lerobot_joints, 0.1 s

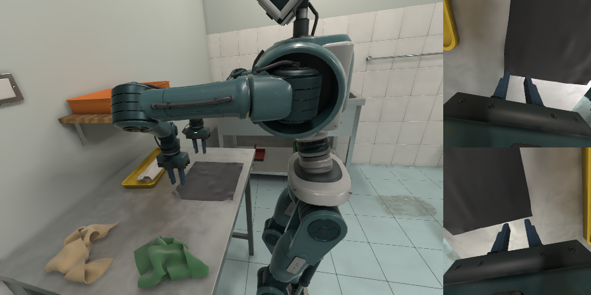R joints 79 44 -101 98 79 -72 -34, 460 -202 891, 1 1 -100, 100 0 1, 31. L joints 92 16 -120 89 93 -60 -18, 454 57 888, 0 0 -100, -100 0 0, 30. Torso joints 465. Base. Camera 64 645 1330, 29 -86 -42, -96 -27 -10
{"right_j1.pos": 79.2, "right_j2.pos": 43.9, "right_j3.pos": -101.3, "right_j4.pos": 97.5, "right_j5.pos": 79.3, "right_j6.pos": -71.8, "right_j7.pos": -33.7, "right_grip.pos": 29, "left_j1.pos": 92.3, "left_j2.pos": 16.4, "left_j3.pos": -120.1, "left_j4.pos": 89.4, "left_j5.pos": 92.8, "left_j6.pos": -60.5, "left_j7.pos": -18.3, "left_grip.pos": 28, "t1.pos": 465.2, "forward.pos": 0.0, "left.pos": 0.0, "turn_left.pos": 0.0}

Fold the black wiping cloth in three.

{"right_j1.pos": 78.6, "right_j2.pos": 43.4, "right_j3.pos": -101.1, "right_j4.pos": 96.6, "right_j5.pos": 78.9, "right_j6.pos": -71.6, "right_j7.pos": -29.9, "right_grip.pos": 29, "left_j1.pos": 92.5, "left_j2.pos": 15.1, "left_j3.pos": -121.2, "left_j4.pos": 88.2, "left_j5.pos": 93.6, "left_j6.pos": -59.9, "left_j7.pos": -14.5, "left_grip.pos": 28, "t1.pos": 466.4, "forward.pos": 0.0, "left.pos": 0.0, "turn_left.pos": 0.0}
